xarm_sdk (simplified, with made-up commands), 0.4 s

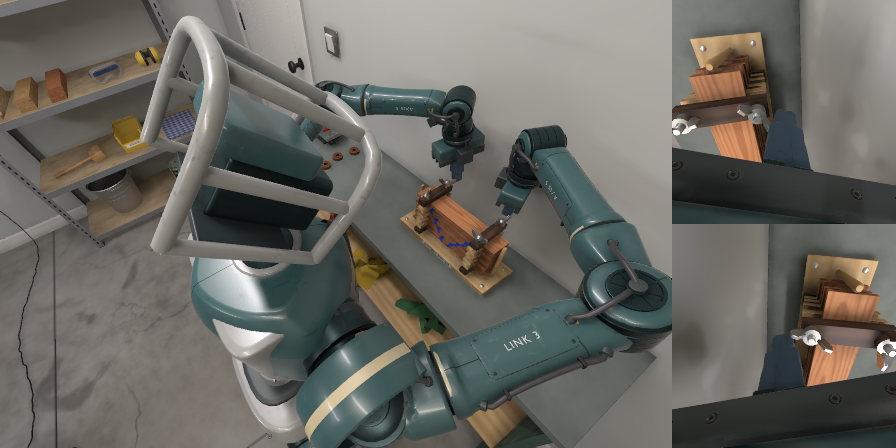R 553 -66 176, 15 7 -99, -94 -30 -17, 0. L 552 90 175, 15 -7 -99, 94 -30 17, 0. Base. Camera 6 -294 750, 27 59 -76, 84 -53 -11
right.set_servo_cartesian([553.5, -66.1, 176.0, -170.3, 1.2, -71.9])
right.set_gripper_position(0)
left.set_servo_cartesian([552.4, 90.0, 174.7, 170.5, 1.1, 72.0])
left.set_gripper_position(0)
base.move(0.0, 0.0, 0.0)

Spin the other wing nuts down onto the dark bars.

right.set_servo_cartesian([523.6, -103.8, 175.3, -170.1, 1.1, -72.0])
right.set_gripper_position(2)
left.set_servo_cartesian([506.2, 76.9, 175.0, 170.2, 1.2, 72.0])
base.move(0.0, -0.1, 0.0)
